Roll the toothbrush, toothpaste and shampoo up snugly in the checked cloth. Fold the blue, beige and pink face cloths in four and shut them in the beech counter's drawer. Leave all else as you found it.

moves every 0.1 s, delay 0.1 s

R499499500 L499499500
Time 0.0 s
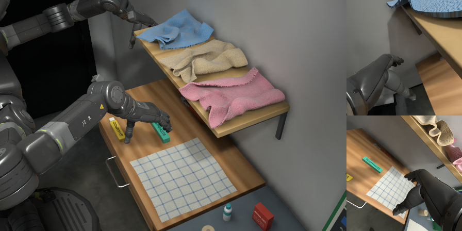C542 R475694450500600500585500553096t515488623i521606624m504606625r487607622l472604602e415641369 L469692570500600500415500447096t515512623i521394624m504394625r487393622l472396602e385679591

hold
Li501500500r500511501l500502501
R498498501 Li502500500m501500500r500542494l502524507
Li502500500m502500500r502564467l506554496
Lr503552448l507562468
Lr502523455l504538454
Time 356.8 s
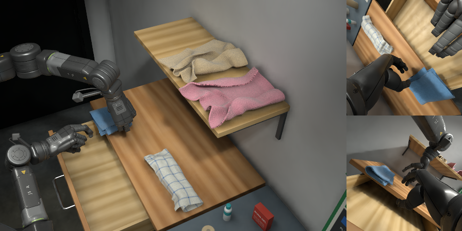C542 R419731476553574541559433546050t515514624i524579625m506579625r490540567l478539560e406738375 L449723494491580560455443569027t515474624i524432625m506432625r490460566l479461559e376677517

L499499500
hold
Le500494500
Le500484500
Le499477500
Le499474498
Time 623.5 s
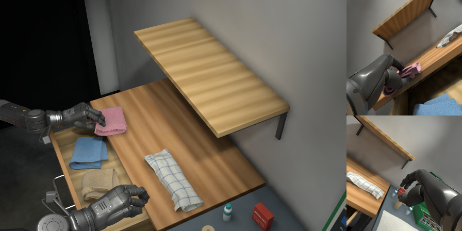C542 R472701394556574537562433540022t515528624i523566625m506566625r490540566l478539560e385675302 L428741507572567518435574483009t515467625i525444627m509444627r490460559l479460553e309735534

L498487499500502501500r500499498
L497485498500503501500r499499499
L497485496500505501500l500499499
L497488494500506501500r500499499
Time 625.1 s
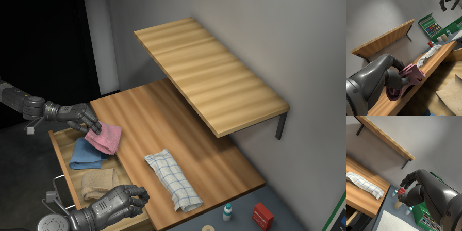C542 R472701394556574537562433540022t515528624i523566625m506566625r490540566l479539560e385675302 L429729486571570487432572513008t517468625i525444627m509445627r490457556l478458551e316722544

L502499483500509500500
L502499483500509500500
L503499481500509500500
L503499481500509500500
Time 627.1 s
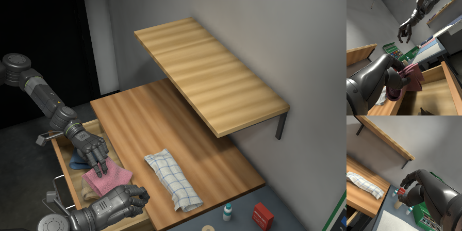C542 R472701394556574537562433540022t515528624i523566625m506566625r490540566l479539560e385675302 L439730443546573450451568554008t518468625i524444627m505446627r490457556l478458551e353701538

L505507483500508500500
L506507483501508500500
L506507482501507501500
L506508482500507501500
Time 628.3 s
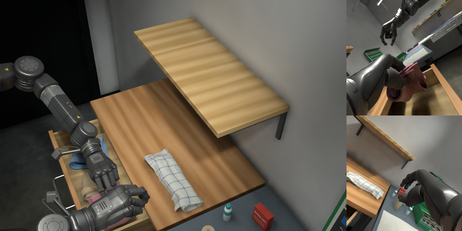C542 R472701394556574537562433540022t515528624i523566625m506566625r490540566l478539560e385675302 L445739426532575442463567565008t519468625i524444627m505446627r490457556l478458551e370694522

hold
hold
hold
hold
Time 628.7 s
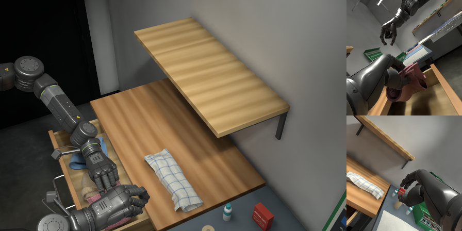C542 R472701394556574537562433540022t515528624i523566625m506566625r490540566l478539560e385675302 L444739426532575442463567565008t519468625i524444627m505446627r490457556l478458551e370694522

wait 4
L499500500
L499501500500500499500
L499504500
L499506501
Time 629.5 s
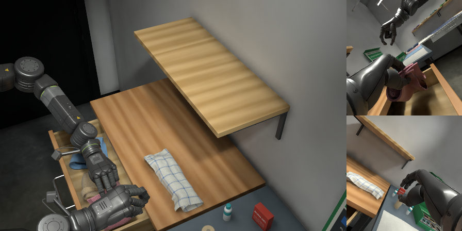C542 R472701394556574537562433540022t515528624i523566625m506566625r490540566l479539560e385675302 L444739425533574442464567565008t519468625i524444627m505446627r490457556l478458551e370695522

L500507501
L500508500
L500507499
L500506499
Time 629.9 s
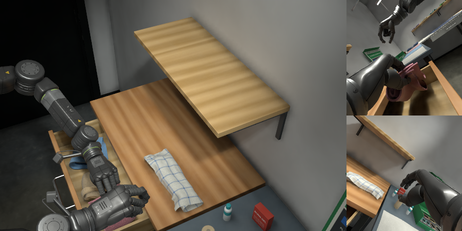C542 R472701394556574537562433540022t515528624i523566625m506566625r490540566l479539560e385675302 L445743425533574442464567565008t519468625i524444627m505446627r490457556l478458551e370697521

L501504497
L502503495
L503502492
L504502490
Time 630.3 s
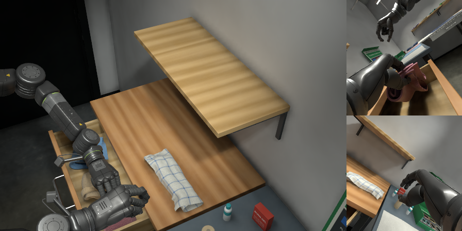C542 R472701394556574537562433540022t515528624i523566625m506566625r490540566l478539560e385675302 L446745424533574442464567565008t519468625i524444627m505446627r490457556l478458551e371699519

L504502490501500500500
L504502490
L503503492
L502504493501500500500
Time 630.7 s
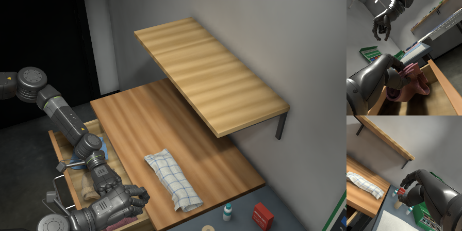C542 R472701394556574537562433540022t515528624i523566625m506566625r490540566l478539560e385675302 L448747419533575442463566566008t519468625i524444627m505446627r490457556l478458551e373700514

L502505495502500501500
L501507496502500501500
L500508498502500501500
L499507500502500501500
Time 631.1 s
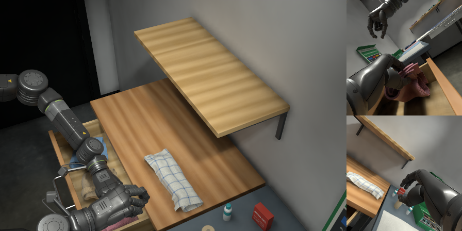C542 R472701394556574537562433540022t515528624i523566625m506566625r490540566l478539560e385675302 L449750417531577444462564567008t518468625i524444627m505446627r490457556l478458551e375700511

L499505502502500501500
L497505505502500501500
L495505508503500501500
L494505509503500501500
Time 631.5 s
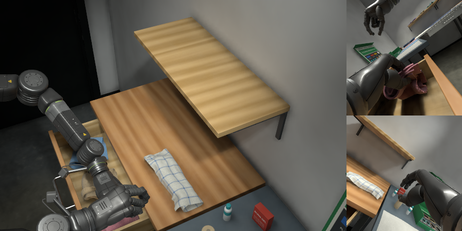C542 R472701394556574537562433540022t515528624i523566625m506566625r490540566l479539560e385675302 L449753418530579447461561569008t518468625i524445627m505446626r490457556l478458551e375700510

L495504509502500501500
L495504509502500502500
L495504509503500502500
L495504508503500501500
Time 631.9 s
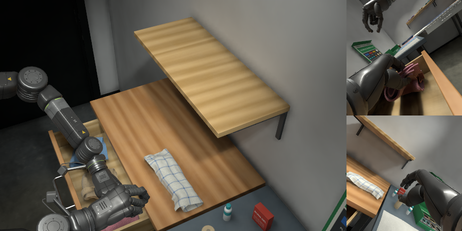C542 R472701394556574537562433540022t515528624i523566625m506566625r490540566l479539560e385675302 L447756422528582450460557571008t518469625i524445627m505447626r490457556l478458551e375698513

L495504507503500501500
L495504507503500501500
L496504508503500502500
L496504508503500502500
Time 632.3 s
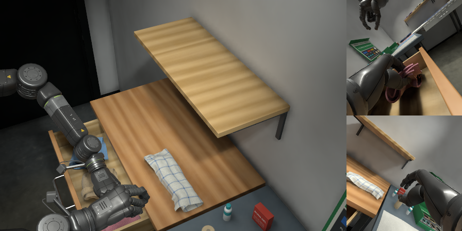C542 R472701394556574537562433540022t515528624i523566625m506566625r490540566l478539560e385675302 L445758425527584454459554574008t518469625i524445627m505447626r490457556l478458551e374696514

L496504507503500502500
L495505507503500501500
L496504507503500501500
L496504507503500502500
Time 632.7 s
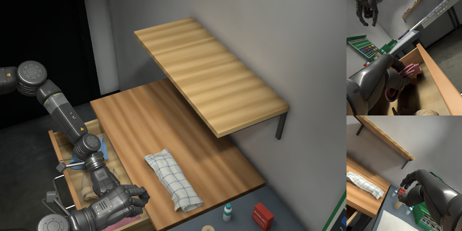C542 R472701394556574537562433540022t515528624i523566625m506566625r490540566l478539560e385675302 L443761429525587457457549576008t518469625i524445626m505447626r490457556l478458551e374694515

L496504506503501502500
L496503505503501502500
L497501504
L498500502501500500500
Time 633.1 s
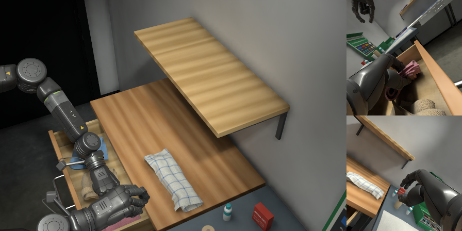C542 R472701394556574537562433540022t515528624i523566625m506566625r490540566l479539560e385675302 L442763431522589461456545578008t518469625i524446626m505447626r490457556l478458551e375691515

L499500501501500500500
hold
hold
hold
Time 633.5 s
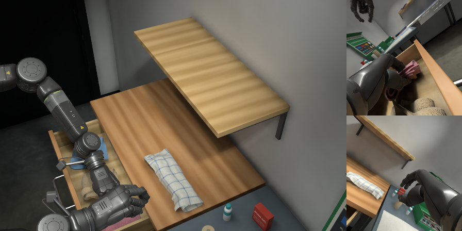C542 R472701394556574537562433540022t515528624i523566625m506566625r490540566l479539560e385675302 L442763431522590462456544579008t518469625i524446626m505447626r490457556l478458551e375690515

hold
L499499500t499480494i498510497m501507496r500500501l500500501
Lt498491497i499499499m501497498r500501502l501502502
L500500499500499500500t497503499i500489499m501486499r500501505l501503504
L500500498t497507499i500485500m500484500r500502505l501502508
Lt497509499i499485498m500485500
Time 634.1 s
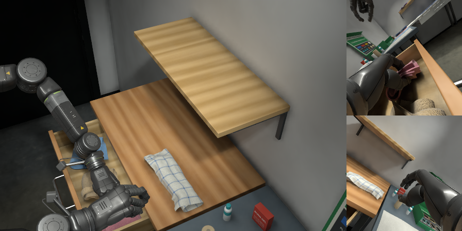C542 R472701394556574537562433540022t515528624i523566625m506566625r490540566l479539560e385675302 L442764431522590462456544578016t517470625i524439626m506439625r490458559l479460554e375691515

Li499491499m500493500r500500502l500500504
L499499500t499502500i500497499m500498500r500500502
Li500501500m500501500r500500502l500500501
L499498501501500501500r500500502
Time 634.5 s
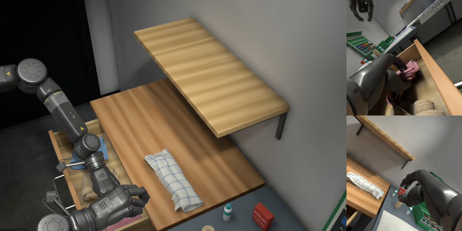C542 R472701394556574537562433540022t515528624i523566625m506566625r490540566l479539560e385675302 L443764431522590462456544578034t515478624i524428625m506429625r490459563l478461559e375691515

L498498503r500500502
L497497505502500501500
L496497507503500502500r500501501
L496495508504500502500r500501501
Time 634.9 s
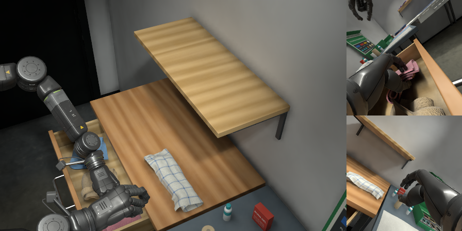C542 R472701394556574537562433540022t515528624i523566625m506566625r490540566l478539560e385675302 L442763432520591464455541579033t515477624i523430625m506429625r490459565l478461560e376689515

L494496508
L494494508501500501500
L495493509
L496490508
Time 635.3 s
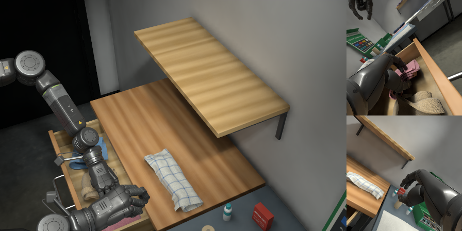C542 R472701394556574537562433540022t515528624i523566625m506566625r490540566l478539560e385675302 L440762436518593467454538580033t515477624i523430625m506429625r490460566l478461560e376684516

L495488508
L495485508
L495484509
L494482509500500499500
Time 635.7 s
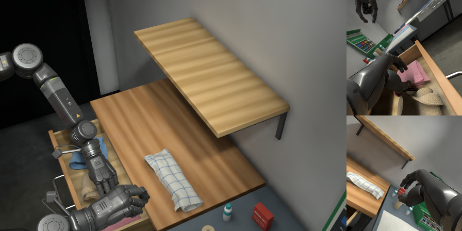C542 R472701394556574537562433540022t515528624i523566625m506566625r490540566l479539560e385675302 L438757439518593467454538580033t515477624i523430625m506429625r490460566l478461560e374679520

L494482510499499499500
L495480509499498499500
L495480509498497499500
L495478510497497499500
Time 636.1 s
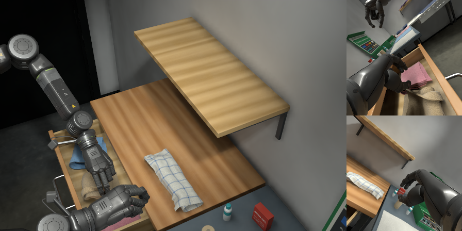C542 R472701394556574537562433540022t515528624i523566625m506566625r490540566l478539560e385675302 L437749443520592467453539579033t515477624i523430625m506429625r490460566l478461560e371674525

L494479511497496499500
L494478512497496498500
L493478513497496498500
L493478514497495498500
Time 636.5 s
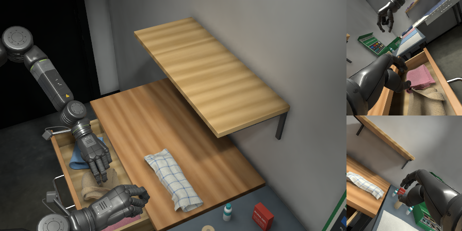C542 R472701394556574537562433540022t515528624i523566625m506566625r490540566l478539560e385675302 L435740448524590464449544574033t515477624i523430625m506429625r490460566l478461560e365671532

L492478515497494497500
L492478517497493497500
L492478519496493497500
L491477520496492496500
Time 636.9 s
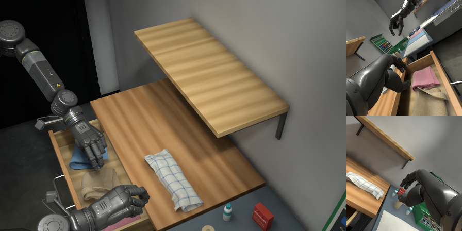C542 R472701394556574537562433540022t515528624i523566625m506566625r490540566l479539560e385675302 L432731454531587463444549567033t515477624i523430625m506429625r490460566l478461560e357670540

L491478520496491496500
L492483516497493497500
L495488510498496498500
L497494505
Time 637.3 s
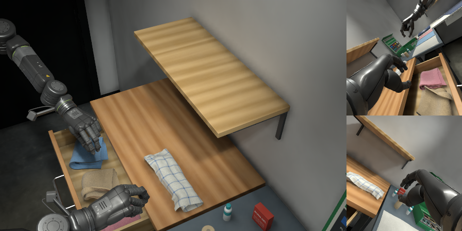C542 R472701394556574537562433540022t515528624i523566625m506566625r490540566l479539560e385675302 L429723462540584462440555558033t515477624i523430625m506429625r490460566l478461560e346673548

L499498502499499500500
hold
hold
R497499502t500497500i500503500m500503500 L498499501t500497500i500501501m500503500
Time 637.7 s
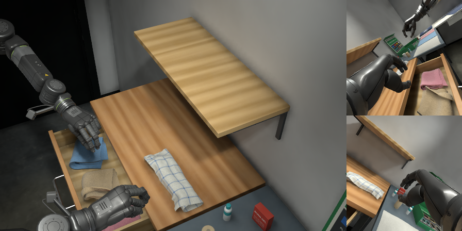C542 R472701394556574537563433540022t515528624i523566625m506566625r490540566l479539560e385675302 L429722462540583462439556557033t515477624i523430625m506429625r490460566l478461560e344674549

R496500504499499501500 L498500501500501499500t500495500i500503501m500505500
R494501508498496502500 L498502503t500495500i500504500m500505500
R493503511498495502500 L498504505500501500500t500495500i500506500m500505500
R491505513498493502500 L497506506500502500500t500496500i500506500m500505500
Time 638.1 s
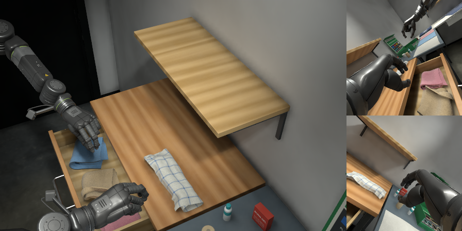C542 R470702396553576537562435543028t515526624i523568625m506569625r490540566l478539560e386675302 L429723463541583461440556557024t515473624i523433625m506434625r490460566l478461560e344674549

R489505515498492503500 L497506506t500496500i500505500m500505500
R488506516497492504500 L496507507500502500500t500496500i500506500m500505500
R487507516497492503500 L496507506499502499500t500496500i500506500m500505500
R487507516497491503500 L497507506499502499500t500496500i500506500m500505500
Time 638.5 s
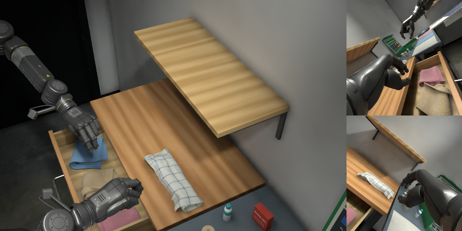C542 R466705402546580540560439552028t515525624i523568625m506569625r490540566l479539560e388675303 L428726466539583460442556559013t515468624i523440626m506440625r490460566l478461560e342675550

R488507516497491503500 L497507506500502500500t500496500i500506500m500505500
R489507516497492503500 L497507506500502500500t500495500i500506500m500505500
R488508515497492503500 L497507506500502500500t500495500i500505500m500505500
R488508516496492503500 L496508505500502500500t500495500m500504500
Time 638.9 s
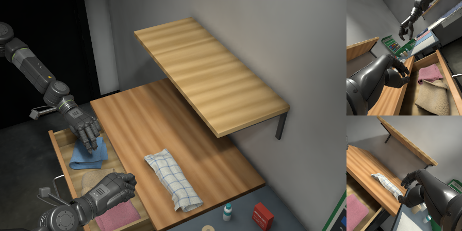C542 R461709409537583541555445562028t515525624i523568625m506569625r490540566l479539560e392676305 L427730468539582458444557560001t515463624i524447626m506446625r490460566l478461560e341677551

R488508515496492503500 L496507505500502499500t500495500i500502499
R488509515496492503500 L497508505t500496499i500503499m500502499l500500499
R488509515496492502500 L498507505500502500500t500492497i499504498m499504498r500500498l500500498
R488509515496493502500 L497507503499502500500r500500497l501500497
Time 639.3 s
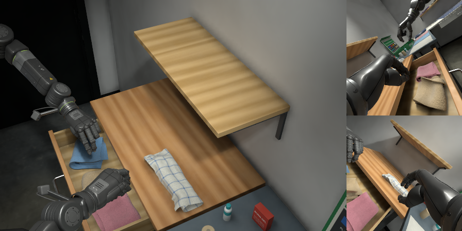C542 R456714415528587540550451572028t515525624i523568625m506569625r490540566l478539560e396678308 L426733470538582458446557562000t515459625i524449626m506449625r490460566l478461559e340679551

R488509515496493502500 L498507503499502500500t500497499i499502499m500502499r500500497
R488510515496492502500 L498508503500502500500r500500497l501500498
R488509515496492502500e513499509 L498507503l500500498
R488510514496492502500e513500511 L498508502500502499500m500502499r500499498l500499498
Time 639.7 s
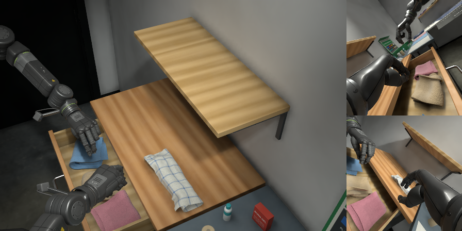C542 R451719421521590538542457580028t515525624i523568625m506569625r490540566l479539560e401680311 L426737471536582456448557563000t515459624i524449625m506450625r490460562l479461556e340681551

R488509515496492502500 L498508502
R487512514496492502500 L499508501500502500500
R487511514496493502500 L499508501
R487511514496493502500 L499508500500502500500
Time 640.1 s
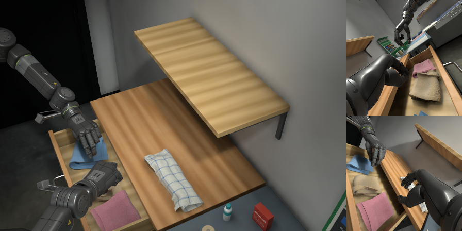C542 R446724427514593535534463586028t515525624i523568625m506569625r490540566l478539560e407680316 L425741472536582455450557564000t515459624i524449625m506450625r490459561l479460555e340683551

R487511515496492501500 L499508500
R488512514495492501500 L499507500500501500500
R488512514495493501500 L499507500500502500500
R488512513495493501500 L499508500
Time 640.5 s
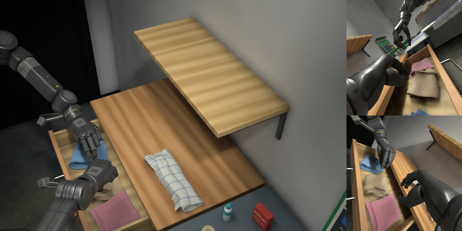C542 R441729433508595529525470592028t515525624i523568625m506569625r490540566l478539560e412682321 L425744471535582454451558565000t515459624i524449625m506450625r490459561l479460555e341685550

R488513513495492501500 L499509500500501500500
R489513513495493501500 L499508500500502500500
R489513513495493501500 L499508500
R489514512495493501500e512502517 L499509500500501500500
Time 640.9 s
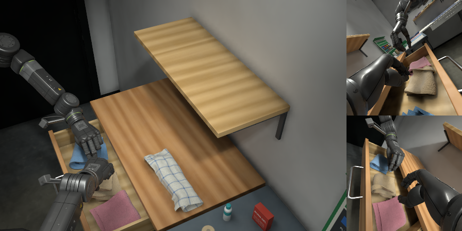C542 R436735439504597523515477596028t515525624i523568625m506569625r490540566l478539560e418684327 L425748471533582453453557567000t515459624i524449625m506450625r490459561l479460555e342687549

R490514512495493500500 L498508500500501500500
R491514512495493500500 L499508500500502499500
R491514511495494500500 L499509500
R491516511494494500500 L499509500500501500500
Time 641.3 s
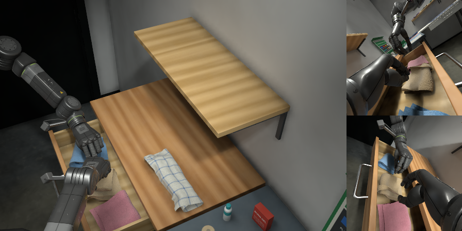C542 R432742443501599516505484599028t515525624i523568625m506569625r490540566l478539560e422686335 L425753471533582453454558568000t515459624i524449625m506450625r490459561l479460555e343690548

R492516511494494500500 L499508500500501500500
R492517511494494500500 L499508500500502500500
R492517510494494499500 L498509500
R493515508494494499500 L499508500500501500500
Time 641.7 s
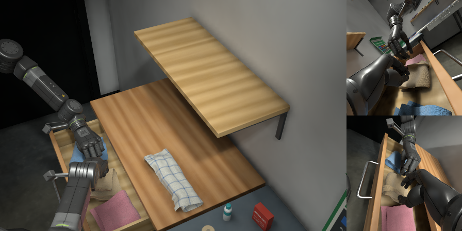C542 R429750448500600507496493600028t515525624i523568625m506569625r490540566l478539560e427689343 L425757471532582452456558569000t515459624i524449625m506450625r490459561l479460555e344693547

R494512507495496500500 L499505499500501500500
R496508505497497500500 L499503499
R497505502498498499500 L499502500
hold
